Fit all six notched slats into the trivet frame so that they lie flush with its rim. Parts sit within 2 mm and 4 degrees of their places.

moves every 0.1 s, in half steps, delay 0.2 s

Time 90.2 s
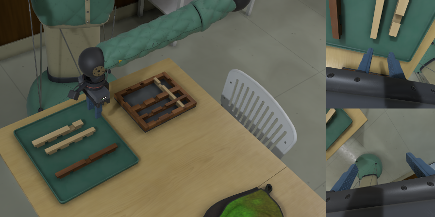C547 R375711486500600500402500478110e269686546 L472769477501600500438500579034e579683544

L458504487e456512469
L485500495
L498498500
hold
hold
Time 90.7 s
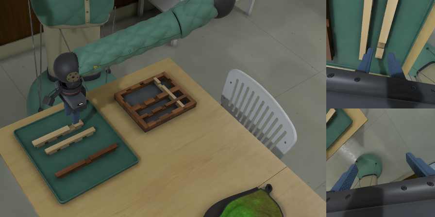C547 R375711486500600500402500478110e269685546 L458771472500600500439500579034e565684534

hold
L498502498
L491508496
L481524488
L476538483
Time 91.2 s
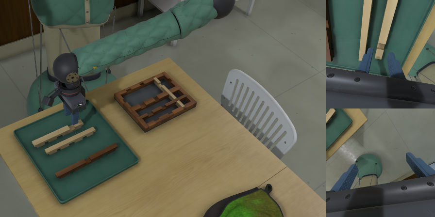C547 R375711486500600500402500478110e269686546 L458772472500600500439500579034e564684533

L480546484
L488544491500500500500
L495530497e480522486
L498514502
hold
